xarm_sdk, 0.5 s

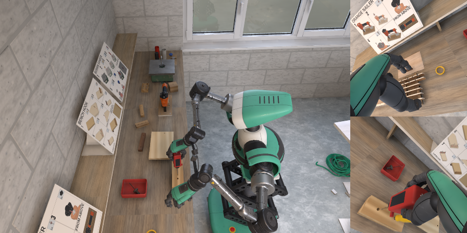R 468 71 1052, 2 -5 -100, 100 -2 2, 36, tips 10 22 124, 22 71 125, 5 75 126, -13 67 122, -28 68 109. L 467 397 1167, 0 0 -100, -98 -20 0, 70, tips 15 -4 124, 24 -89 125, 7 -89 125, -10 -40 66, -21 -39 60. Base. Camera 481 1010 2256, -1 -73 -69, -100 4 -3
right.set_servo_cartesian([467.9, 71.2, 1052.4, 179.1, 3.0, 89.0])
right.set_gripper_position(319)
right.move_thumb(10.3, 22.2, 123.6)
right.move_index(22.2, 71.2, 125.4)
right.move_middle(4.6, 75.2, 125.9)
right.move_ring(-13.0, 66.5, 121.7)
right.move_little(-28.0, 68.3, 109.1)
left.set_servo_cartesian([467.1, 397.3, 1167.1, 180.0, -0.2, -78.7])
left.set_gripper_position(619)
left.move_thumb(14.7, -4.3, 124.1)
left.move_index(23.6, -89.4, 125.5)
left.move_middle(6.7, -89.0, 125.2)
left.move_ring(-9.5, -39.6, 65.6)
left.move_little(-21.1, -38.7, 59.6)
base.move(0.0, 0.0, 0.0)

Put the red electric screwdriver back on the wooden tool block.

right.set_servo_cartesian([466.7, 75.0, 1028.1, 178.3, 2.6, 77.7])
right.set_gripper_position(185)
right.move_thumb(13.5, 61.1, 107.8)
right.move_index(19.8, 47.0, 117.8)
right.move_middle(4.5, 59.6, 121.6)
right.move_ring(-12.3, 62.1, 120.3)
right.move_little(-27.9, 68.2, 109.1)
left.set_servo_cartesian([466.8, 397.6, 1167.2, 180.0, -0.2, -78.7])
left.move_thumb(14.6, -3.9, 124.2)
left.move_index(23.6, -88.7, 124.8)
left.move_middle(6.7, -89.1, 125.2)
left.move_ring(-9.6, -39.7, 65.4)
left.move_little(-20.9, -38.6, 59.5)
base.move(0.0, 0.3, 0.0)
